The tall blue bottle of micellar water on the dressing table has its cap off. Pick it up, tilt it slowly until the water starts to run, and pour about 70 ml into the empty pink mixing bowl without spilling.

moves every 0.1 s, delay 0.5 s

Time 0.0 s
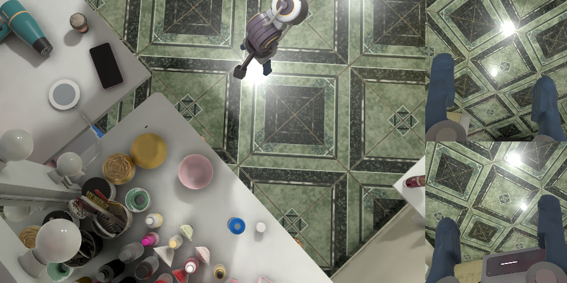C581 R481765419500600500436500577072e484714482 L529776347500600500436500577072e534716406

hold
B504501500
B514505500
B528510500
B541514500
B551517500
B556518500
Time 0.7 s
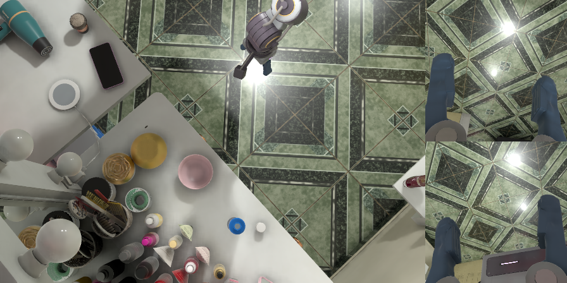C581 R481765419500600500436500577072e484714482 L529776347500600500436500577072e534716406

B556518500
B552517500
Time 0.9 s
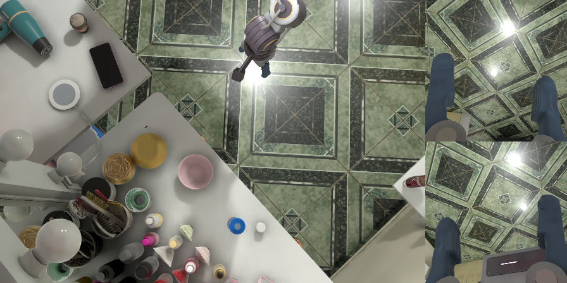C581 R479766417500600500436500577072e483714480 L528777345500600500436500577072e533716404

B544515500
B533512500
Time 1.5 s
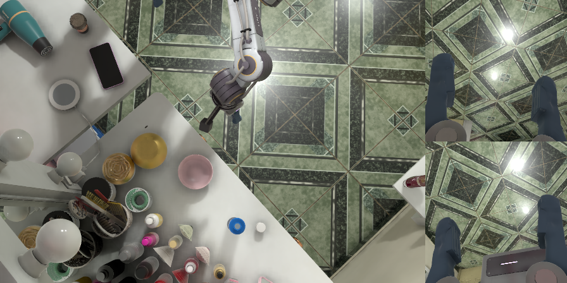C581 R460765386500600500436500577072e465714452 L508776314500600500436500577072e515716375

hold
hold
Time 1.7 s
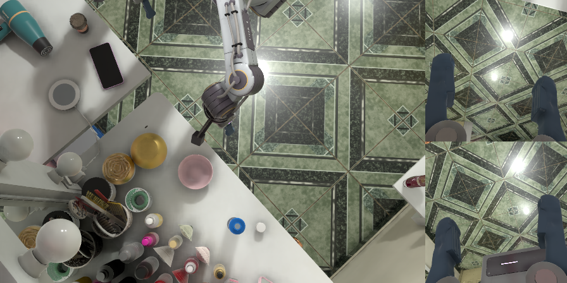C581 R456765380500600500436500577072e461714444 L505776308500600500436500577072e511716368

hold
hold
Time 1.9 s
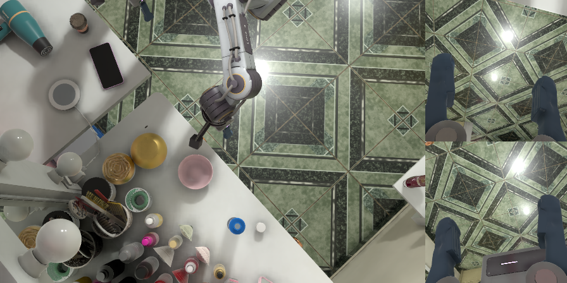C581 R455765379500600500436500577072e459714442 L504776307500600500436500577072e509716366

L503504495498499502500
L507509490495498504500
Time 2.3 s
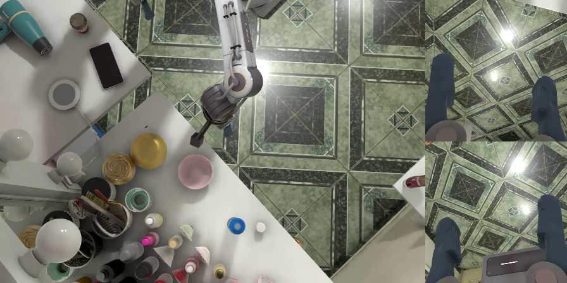C581 R456765380500600500436500577072e460714443 L505776308500600500436500577072e510716367

L521527468484495512500
L523528464482494513500
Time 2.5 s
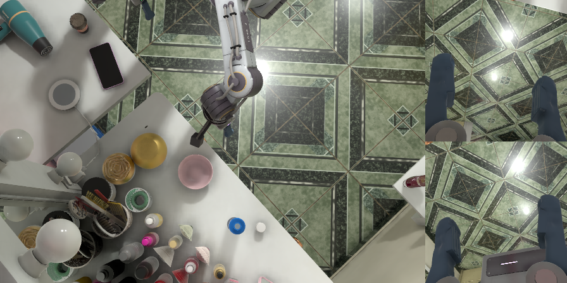C581 R456765380500600500436500577072e460714443 L505776308500600500436500577072e510716367

L524528463481494514500
L524528462481494514500
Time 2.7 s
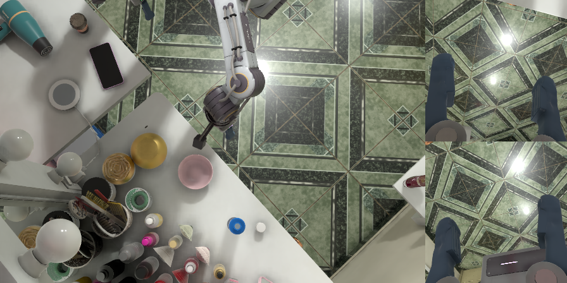C581 R456765380500600500436500577072e460714443 L506778306497600497435500576072e509716366

L523527463481494515500
L521527464481494515500
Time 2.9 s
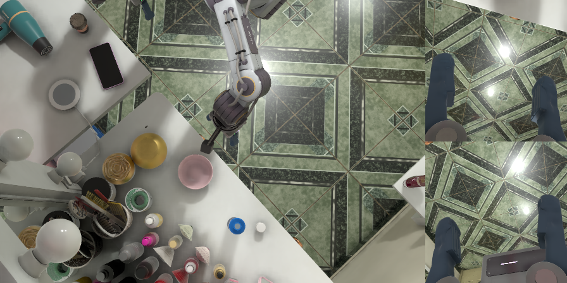C581 R456765380500600500436500577072e460714443 L509782301491599490433501575072e508717365

L520525464481494515500
L518525465481494515500
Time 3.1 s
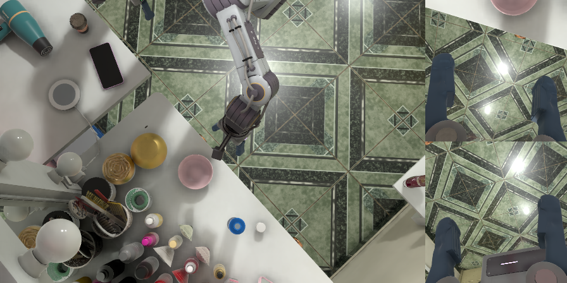C581 R456765380500600500436500577072e460714443 L512787295483596480431503572072e508718362

L516523466481494515500
L514522467481493515500
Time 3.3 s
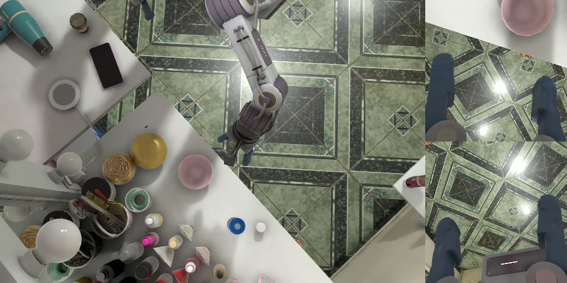C581 R456765380500600500436500577072e459714443 L516792288476592469428504570072e511719358

L512521469481493515500
L510520471481493515500
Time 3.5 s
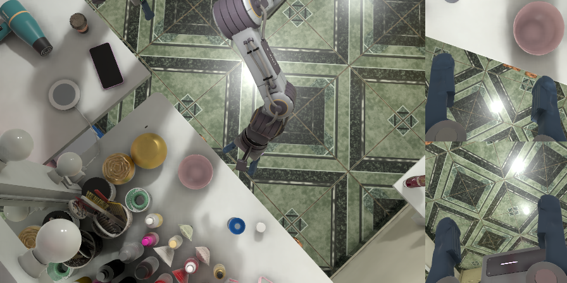C581 R456765380500600500436500577072e459714443 L519797282469586459426505567072e515721353

L507519473481494515500
L505517475482494514500
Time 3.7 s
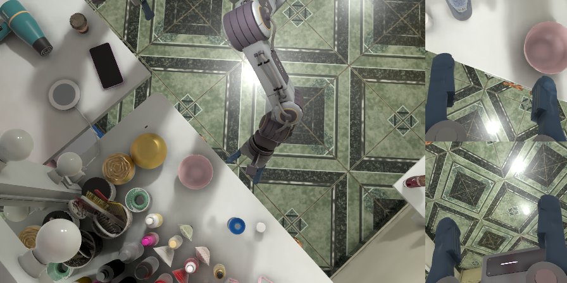C581 R456765380500600500436500577072e459714443 L522801276463578449423505564072e520723347

L503515478484494513500
L501513482486495512500
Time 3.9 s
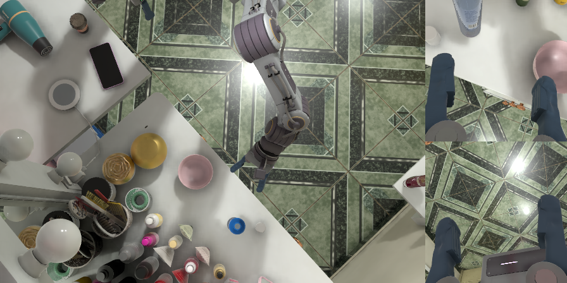C581 R456765380500600500436500577072e459714443 L524805270458568440420504560072e525727342

L500512485490497508500
L498511488
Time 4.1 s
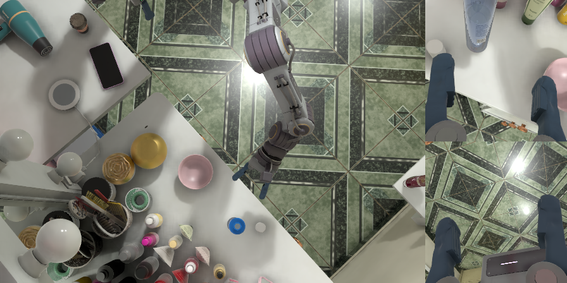C581 R456765380500600500436500577072e459714443 L526808265455558432418503557072e531731337

L498507492
hold
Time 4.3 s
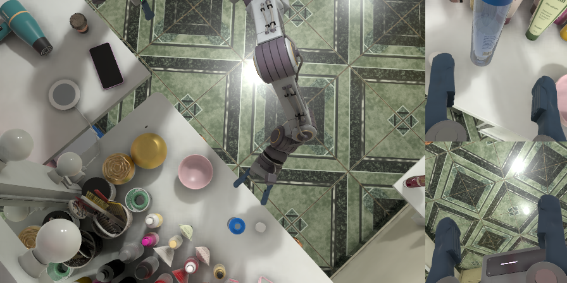C581 R456765380500600500436500577072e459714443 L526811261453547425416502554072e536737333

hold
hold
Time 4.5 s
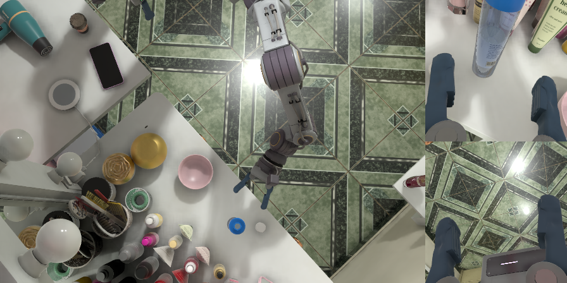C581 R456765380500600500436500577072e460714443 L526813258453538421414501551072e540742330

hold
L496501493
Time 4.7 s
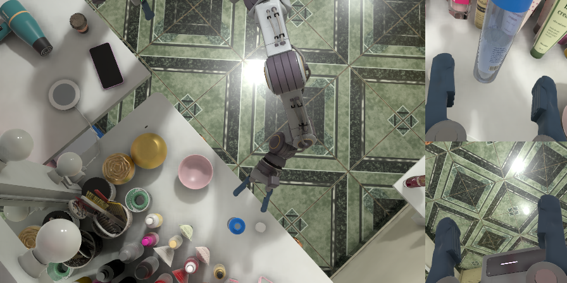C581 R456765380500600500436500577072e460714443 L526815256452535419414500551072e543746328

L493503487
L488504478
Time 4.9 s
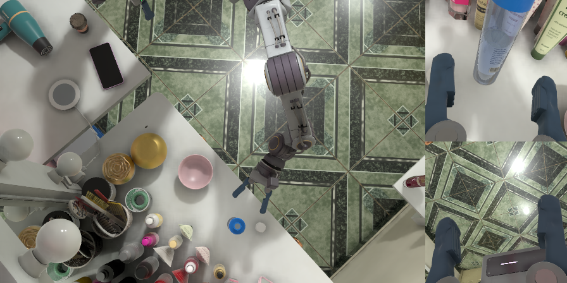C581 R456765380500600500436500577072e460714443 L526816256452534419414500551072e543747328

L485505473
L484505471500499500500
L484505473
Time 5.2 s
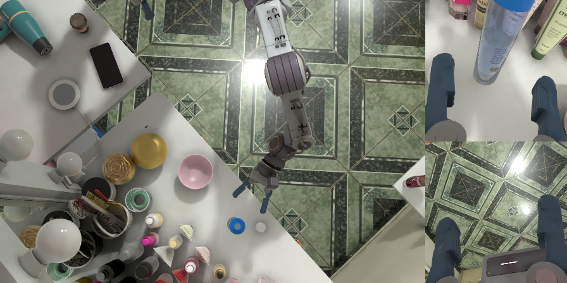C581 R456765380500600500436500577072e460714443 L526816256452534419414500551072e543747328

L486504476
L488503479500500500490
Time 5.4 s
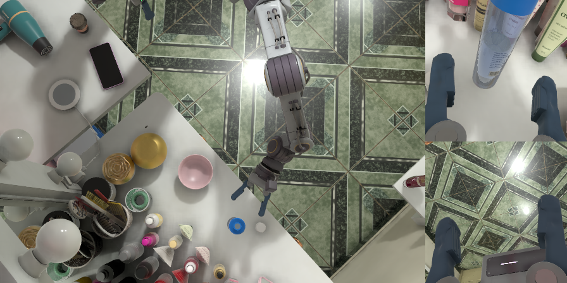C581 R456765380500600500436500577072e460714443 L524816253452534419414500551072e543748328

L491502484
L494501488
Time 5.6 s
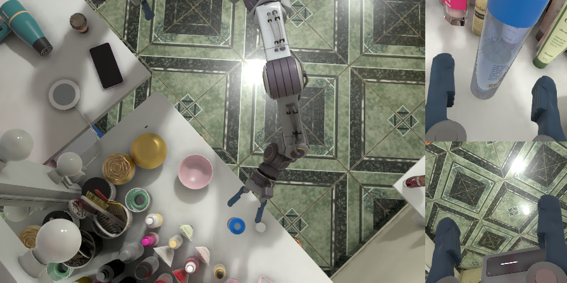C581 R456765380500600500436500577072e460714443 L522817248452534419414500551072e542750327

hold
L498500497
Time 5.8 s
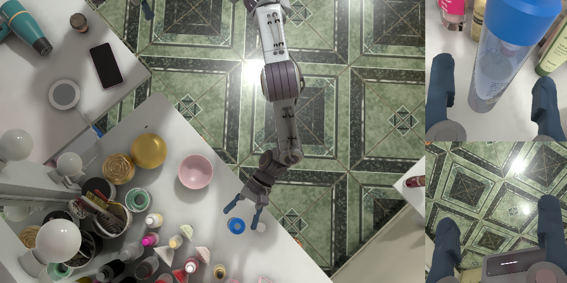C581 R456765380500600500436500577072e460714443 L519818244452534419414500551072e541753326

hold
L500500500500500500476
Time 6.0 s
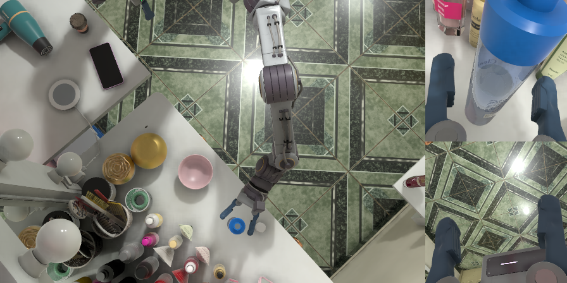C581 R456765380500600500436500577072e460714443 L517819240452534419414500551072e540755325

hold
hold
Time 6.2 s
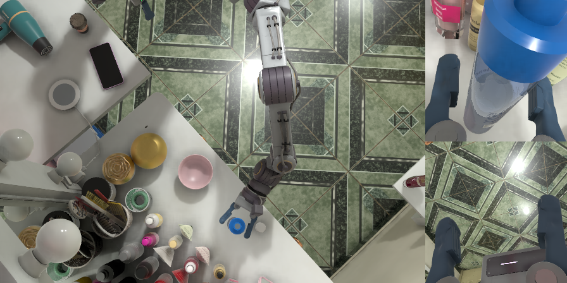C581 R456765380500600500436500577072e460714443 L516819238452534419414500551062e540757324

L500500500
hold
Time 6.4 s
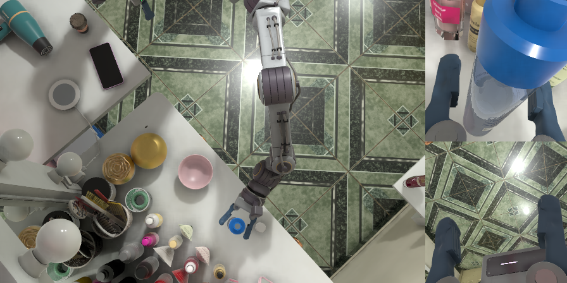C581 R456765380500600500436500577072e460714443 L515819238452534419414500551062e539758324

L500500500500500500497
hold
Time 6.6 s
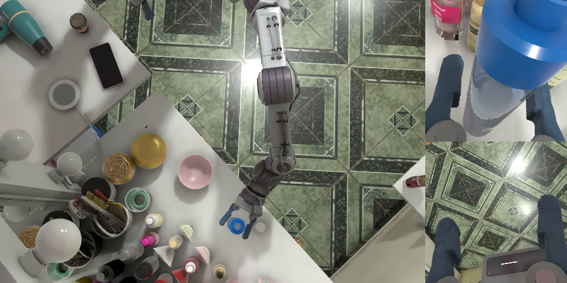C581 R456765380500600500436500577072e460714443 L515819238452534419414500551054e539758324

hold
L500495500500500500496
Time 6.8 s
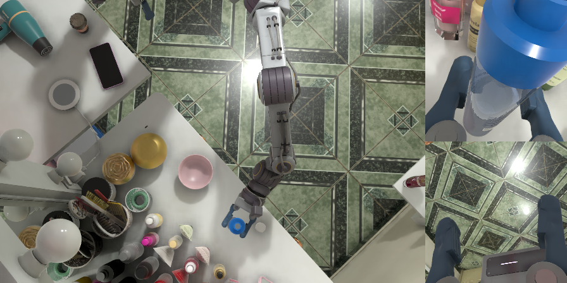C581 R456765380500600500436500577072e460714443 L515819238452534419414500551039e539758324

L499490502500500500509
L496483506498501497500
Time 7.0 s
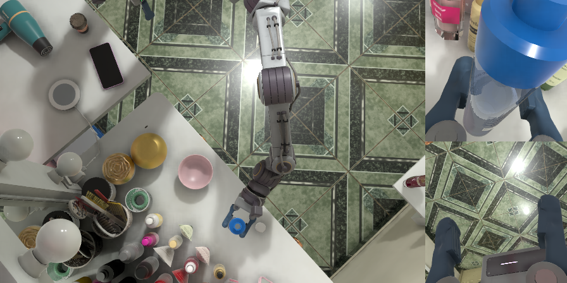C581 R456765380500600500436500577072e460714443 L515819238452534419414500551039e539758324

L493479510496503493500
L493481512493505489500
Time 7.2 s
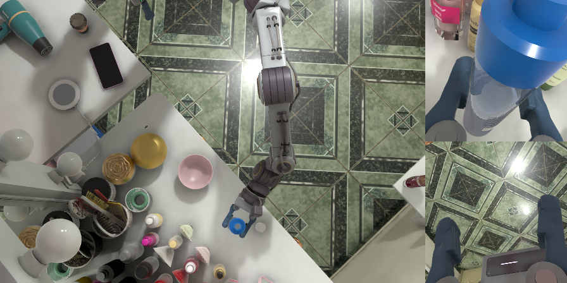C581 R456765380500600500436500577072e460714443 L515819238452534419414500551039e539758324

L493486512492506485500
L493492512490507483500
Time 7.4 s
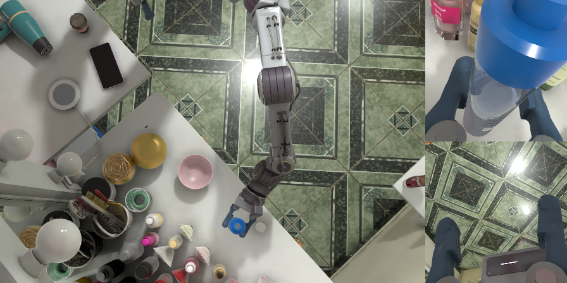C581 R456765380500600500436500577072e460714443 L516818238452534419414500551038e539757324

L493495512490507482500
L492497513490508482500
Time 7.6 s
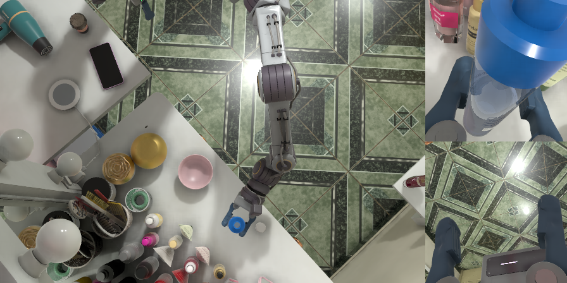C581 R456765380500600500436500577072e460714443 L515815239452534419414502551039e539755325

L492499514490508482500
L492501515490508482500
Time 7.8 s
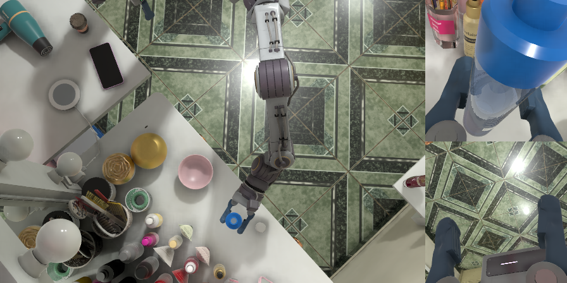C581 R456765380500600500436500577072e460714443 L514812241452534419416510554039e537751326

L492503515490507482500
L492504515490507482500
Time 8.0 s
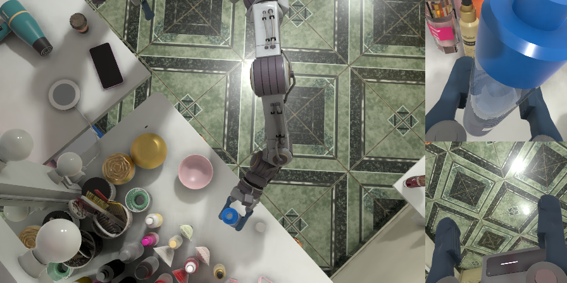C581 R456765380500600500436500577072e460714443 L513811243453534419420522556039e534748327

L492505514490507483500
L492506513491507483500
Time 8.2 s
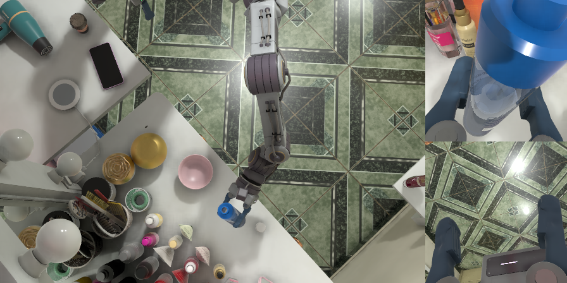C581 R456765380500600500436500577072e460714443 L511810246453534419426534558039e531746328

L493508513491507484500
L493508512491507485500
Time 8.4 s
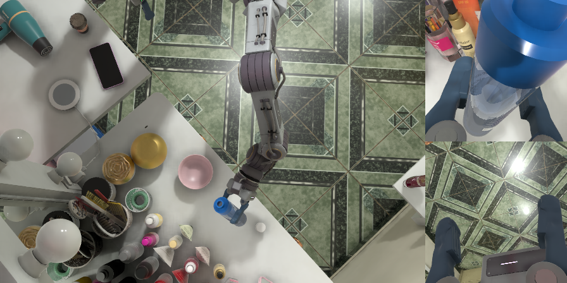C581 R456765380500600500436500577072e460714443 L510811248453535419432545559039e528745329

L494509511491507485500
L494509509492506486500
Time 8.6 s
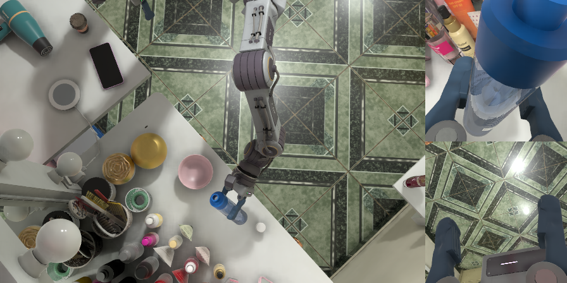C581 R456765380500600500436500577072e460714443 L509811251453534419440555558039e524745330

L495509508493506486500
L496509507493505487500
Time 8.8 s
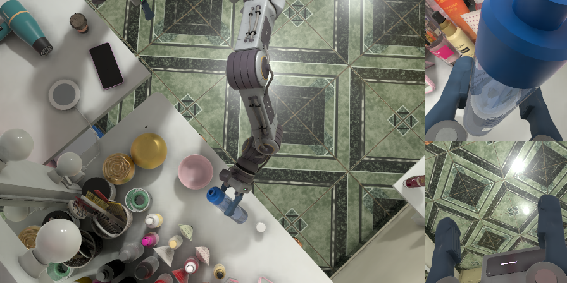C581 R456765380500600500436500577072e460714443 L507812253453534419448564557039e521745330

L497510506493505488500
L497510505493505488500
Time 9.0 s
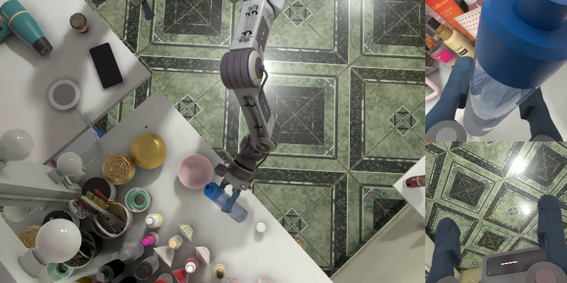C581 R456765380500600500436500577072e460714443 L506814255453534419457571555039e518746331

L498510504494505488500
L498510503494504489500
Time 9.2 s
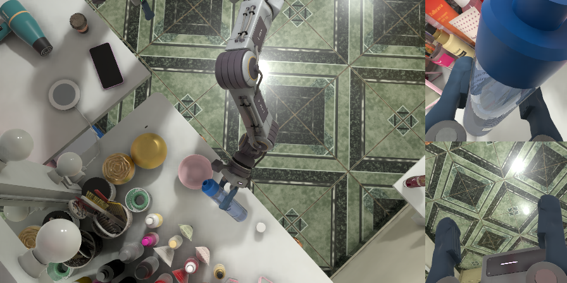C581 R456765380500600500436500577072e460714443 L505816257452534419465577553039e515747331

L499510503494504490500
L499508502495504492500
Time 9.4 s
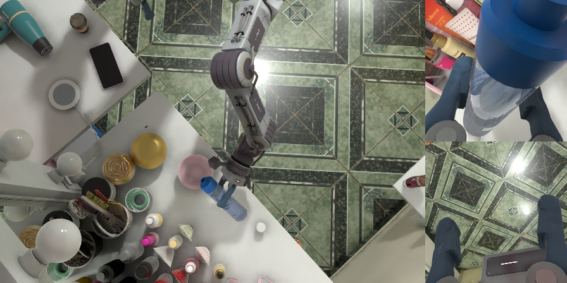C581 R456765380500600500436500577072e460714443 L505817258452534419473582551039e513748331

L500506501496503493500
hold
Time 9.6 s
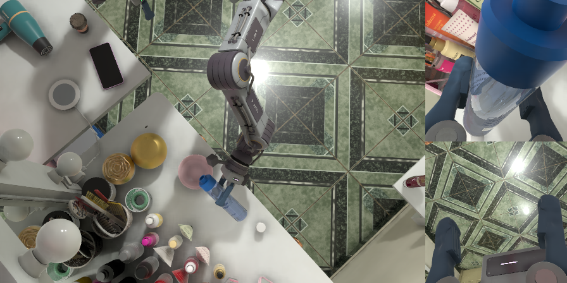C581 R456765380500600500436500577072e460714443 L504819259452534419480585548039e511750331

hold
hold
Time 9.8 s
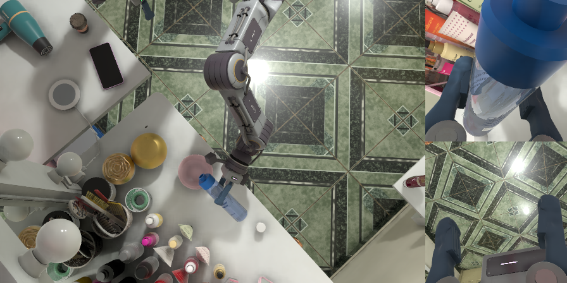C581 R456765380500600500436500577072e460714443 L504821260453534419487588545039e509752332

L499501500499501498500
L499502499498501497500
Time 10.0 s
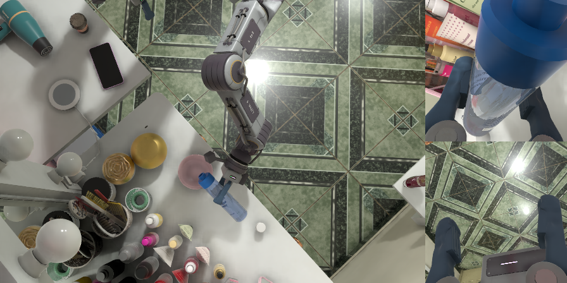C581 R456765380500600500436500577072e460714443 L504822260452534419492590543039e508754332

L498503499497502495500
L498503499497502494500
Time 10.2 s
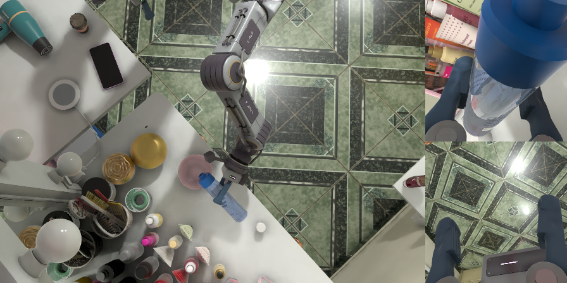C581 R456765380500600500436500577072e460714443 L504823260452534419494591542039e507755332

L498503499496503493500
L498503499496503493500
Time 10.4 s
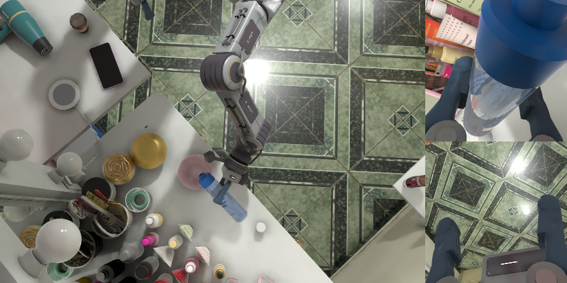C581 R456765380500600500436500577072e460714443 L504823260452534419495591541039e507755332

L498503499496503494500
L498502499497502494500
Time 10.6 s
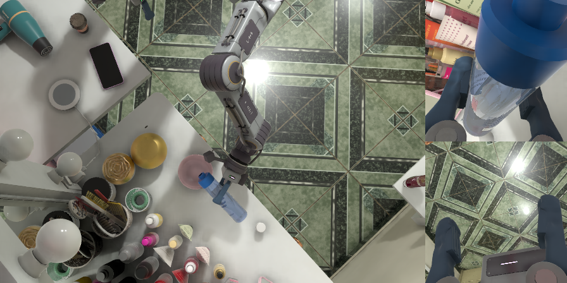C581 R456765380500600500436500577072e460714443 L504823260452534419497591540039e507755332

L498502499497502494500
L498501499497502495500
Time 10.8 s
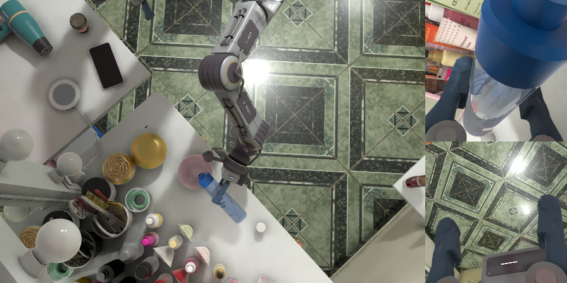C581 R456765380500600500436500577072e460714443 L503824260453534419501592539039e506756332

L498501499497502495500
L499501499497502495500
